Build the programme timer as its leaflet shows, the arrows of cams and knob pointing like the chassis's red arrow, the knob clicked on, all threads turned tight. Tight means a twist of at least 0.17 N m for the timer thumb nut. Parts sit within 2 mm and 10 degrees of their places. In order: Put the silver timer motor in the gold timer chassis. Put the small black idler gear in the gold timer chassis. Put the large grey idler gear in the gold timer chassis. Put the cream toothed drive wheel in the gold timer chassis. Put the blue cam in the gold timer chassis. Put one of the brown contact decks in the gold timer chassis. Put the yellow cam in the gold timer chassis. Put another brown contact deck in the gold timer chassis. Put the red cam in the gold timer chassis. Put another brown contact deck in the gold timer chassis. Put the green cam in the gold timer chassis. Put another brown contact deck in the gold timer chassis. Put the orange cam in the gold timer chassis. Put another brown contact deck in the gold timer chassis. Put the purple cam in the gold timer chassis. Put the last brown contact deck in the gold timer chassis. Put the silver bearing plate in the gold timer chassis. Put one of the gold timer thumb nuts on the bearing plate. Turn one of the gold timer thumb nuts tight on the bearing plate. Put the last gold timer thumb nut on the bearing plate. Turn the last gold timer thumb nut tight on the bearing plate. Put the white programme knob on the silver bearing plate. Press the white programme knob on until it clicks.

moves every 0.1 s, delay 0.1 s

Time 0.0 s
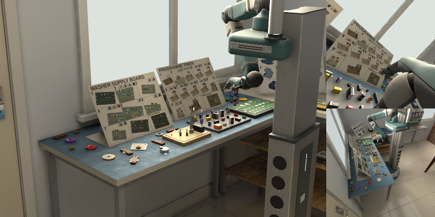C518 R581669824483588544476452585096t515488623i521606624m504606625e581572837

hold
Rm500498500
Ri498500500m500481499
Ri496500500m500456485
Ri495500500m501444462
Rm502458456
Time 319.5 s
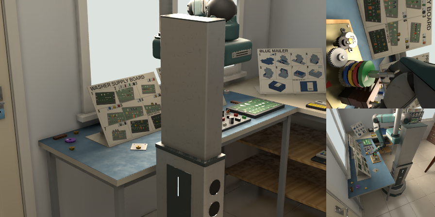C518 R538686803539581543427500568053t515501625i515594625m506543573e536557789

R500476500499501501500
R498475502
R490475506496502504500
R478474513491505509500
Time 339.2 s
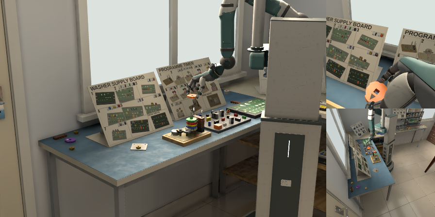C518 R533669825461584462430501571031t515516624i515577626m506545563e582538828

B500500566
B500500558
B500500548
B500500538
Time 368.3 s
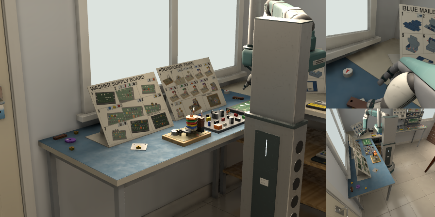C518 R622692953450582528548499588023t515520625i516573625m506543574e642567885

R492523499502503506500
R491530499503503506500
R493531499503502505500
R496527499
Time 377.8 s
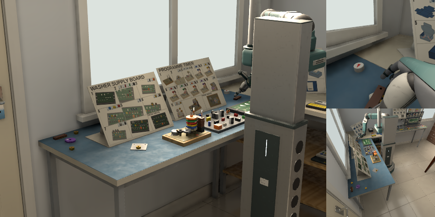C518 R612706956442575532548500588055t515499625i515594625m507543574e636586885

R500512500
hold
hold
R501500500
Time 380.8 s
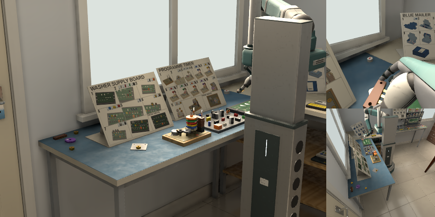C518 R606684911438575525537500593044t515506625i515584626m507544564e627560879

R441481466500484501500
R443482463500484500500
R447482459499484500500
R453484455500485500500
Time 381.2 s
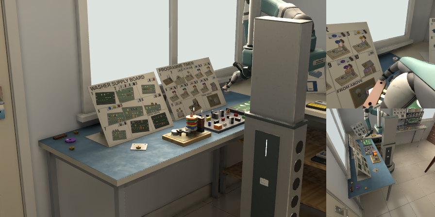C518 R583676896434574510515499599044t515506625i515584626m507545563e611552869

R461487453500486501500
R475493460500489501500
R487498469500492500500
R494500482
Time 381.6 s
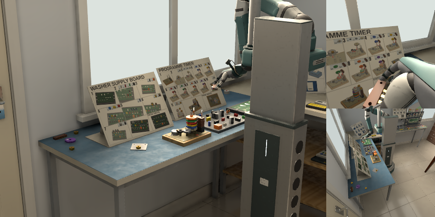C518 R567671878433574497496500600044t515506625i515584626m507545563e600546857

hold
hold
hold
hold
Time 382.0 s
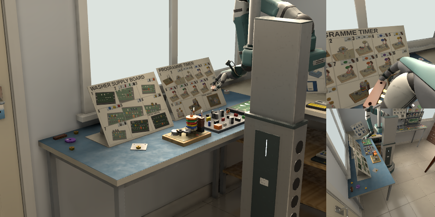C518 R566671874433574495492500600044t515506625i515584626m507545563e598547855

hold
R500500500500500500500
R499500500
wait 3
B504500499
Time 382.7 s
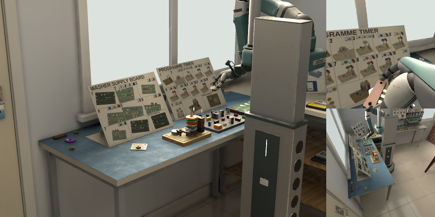C518 R566671874433574495492500600044t515506625i515584626m507545563e598547855

B516500498
B530500497
B537500496
B531500496
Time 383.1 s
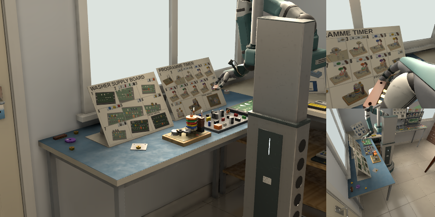C518 R572671880433574495492500600044t515506625i515584626m507545563e603547860

Rt502510500i500490499 B516500498
B503500505
B499500515
B499500528
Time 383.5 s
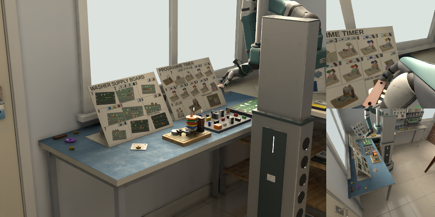C518 R576671884433574495492500600044t517506625i515584625m507545563e609547866

R501499501 B500500539
B500500550
R499500498 B500500558
R500500499500500500500 B500500566
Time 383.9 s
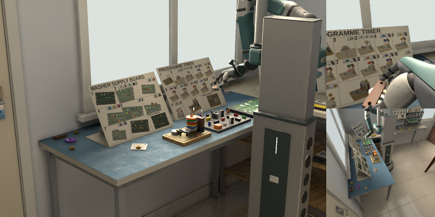C518 R566671873434574486480500598044t517505625i515584625m507545563e602546860

Rt499510500i501491500 B500500572
B500500576
R500500499 B500500578
B500500579
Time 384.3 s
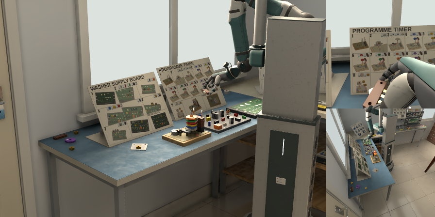C518 R553671853439574473459500591044t516506625i515584625m507545563e591546848

B500500580
B500500577
B500500572
B500500565
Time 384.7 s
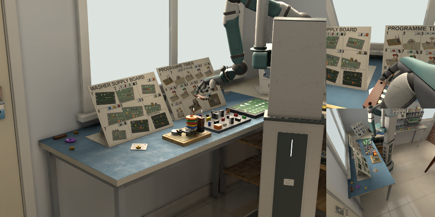C518 R544671828447574459439500579044t516506625i515584625m507545563e582546832

B500500558
B500500549
B500500539
B500500527
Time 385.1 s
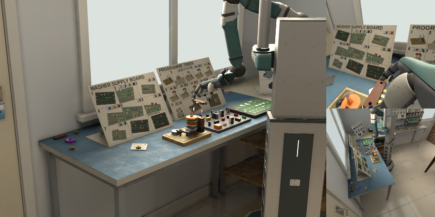C518 R541671810454574451427500568044t516506625i515584625m507545563e577546819

R500500501 B500500516
R500500502
hold
hold
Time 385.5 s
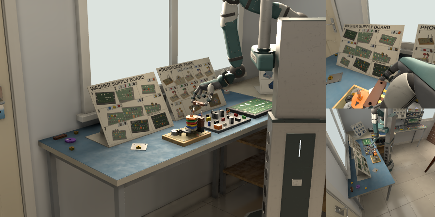C518 R540671805456574449424500565044t516506625i515584625m507545563e577547815

hold
R498505498499500501500
R497510497499500502500
R497510496499500502500
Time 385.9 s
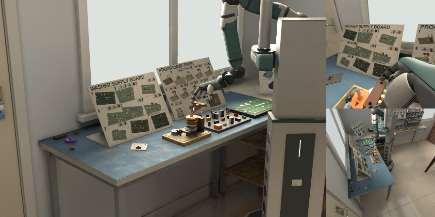C518 R540672805455574449425500566044t516506625i515584625m507545563e576548815

R497508497
hold
hold
hold
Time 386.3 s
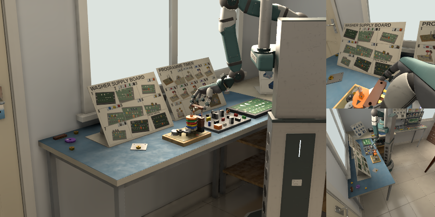C518 R539675804454573448424499565044t516506625i515584625m507545563e574552814

R500502499499500500500
R500504499
R500505499
R500504500500500501500
hold
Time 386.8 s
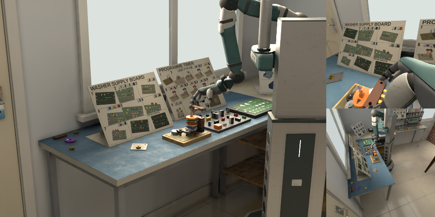C518 R539677804454572448425500566044t516506625i515584625m507545563e574554814

hold
hold
R501504500
R501509500500500499500
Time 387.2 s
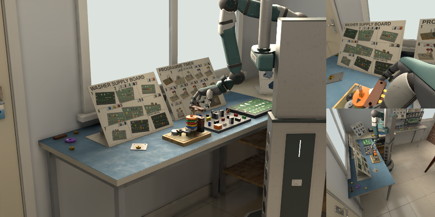C518 R539677804454572448425499566044t515506625i515584625m507545563e574555814

R500516500
R500520501
R501517501
R500511501
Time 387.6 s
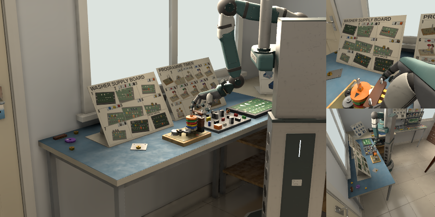C518 R539683804454572448425500566044t515506625i515584625m507545563e572561814

R501506501
hold
R500500500
hold
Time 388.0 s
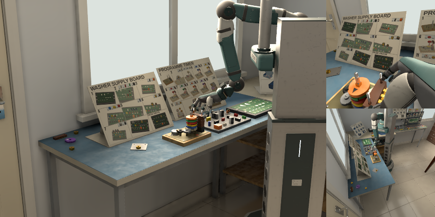C518 R539686804454572448425500566044t516506625i515584625m507545563e571564814

Rt499507500i500493500
Rt500502500i500498500
Rt500499500i500501500
Rt500497500i500503500
Rt500495500i500505500
Rt499494500i500508500m500499505
Rt499498500i500506500m500500506
Ri500503500m500500506
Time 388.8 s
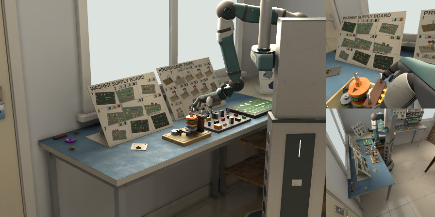C518 R539686804454572448425500566052t516501625i515590625m507544564e571564814

R500498500m500500506
R500491500m500499505
R501482500
R501477500m500500502
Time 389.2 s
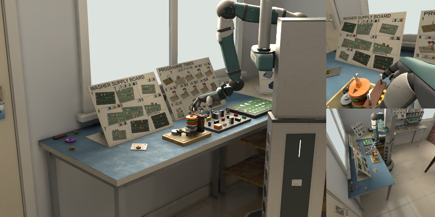C518 R539685804454572448425500566053t515501625i515593625m507544572e571562814

R500474500501499499500
R499471501504497497500
R498468502508495494500
R497472502513490490500
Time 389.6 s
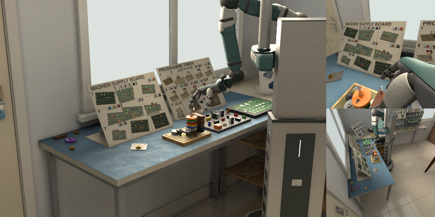C518 R539674804457574449424499564053t515501625i515593625m507544574e575550814

R497478502517486488500
R496483502519482488500
R496486503519481489500
R497488502518481491500
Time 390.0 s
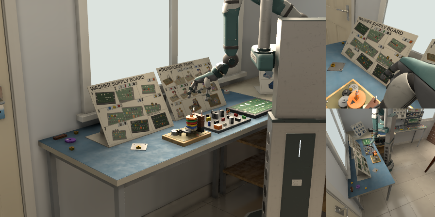C518 R538665806478590462413499548053t515501625i515593625m507544574e585532815

R498489501515482494500
R498492501511486496500
R499496500508490498500
R500499500504495499500
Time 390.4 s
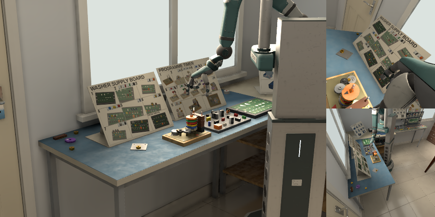C518 R538661807495598480403500525053t515501625i515593625m507544574e591524815

hold
hold
hold
B500500495
B500500484
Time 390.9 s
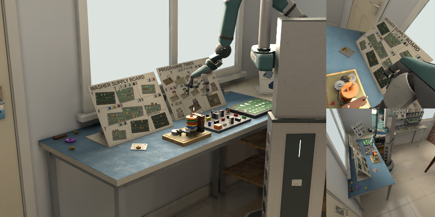C518 R538660808496598483402500521053t515501625i515593625m507544574e591524815

B500500471
B500500459
R501499501 B500500450
B500500441
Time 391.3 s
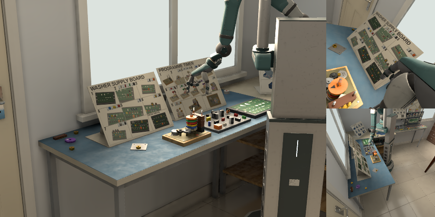C518 R539660821494598484405500532053t515501625i515593625m507544574e593524822

R500500501 B500500434
B500500427
B500500423
B500500421
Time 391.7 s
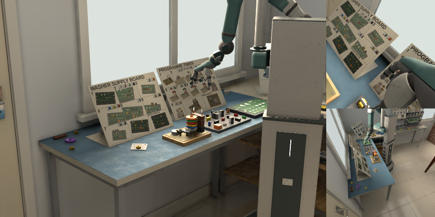C518 R545660842492598485412500548053t515501625i515593625m507544574e597524831

B500500420
B500500421
B500500424
B500500430
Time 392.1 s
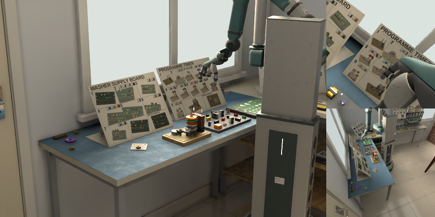C518 R557660866488598487426500567053t515501625i515593625m507544574e606524843

B500500436
B500500444
B500500454
B500500465
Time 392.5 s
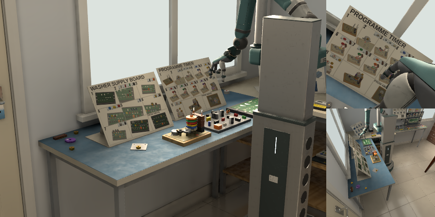C518 R572660884486598490441500581053t515501625i515593625m507544574e616524853

B500500476
R500500499 B500500487
B498500496
B493500501
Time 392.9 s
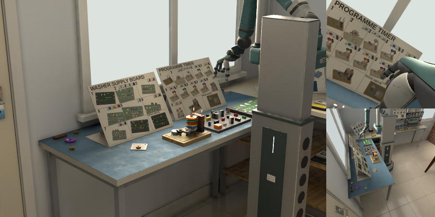C518 R576660887485598490445500583053t515501625i515593625m507544574e619524855

B486500501
R499499499 B478500501
B470500500
R499500499 B463500500
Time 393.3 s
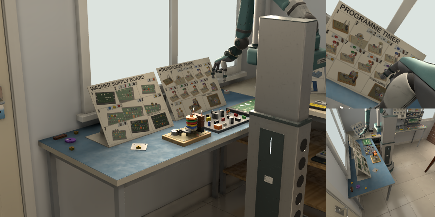C518 R571660882485598490445500583053t515501625i515593625m507544574e615524851

B457500500
B452500501
B446500501
B442500500
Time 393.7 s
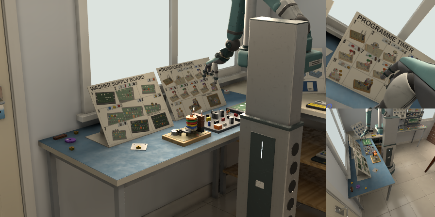C518 R557660869485598490444500583053t515501625i515593625m507544574e602524839

B437500500
B433500500
B431500500
B429500500
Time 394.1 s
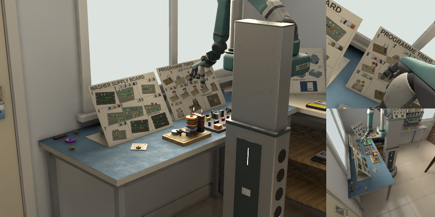C518 R537660850485598490444500583053t515501625i515593625m507544574e583524820

B427500501
B426500501
B426500501
B427500500
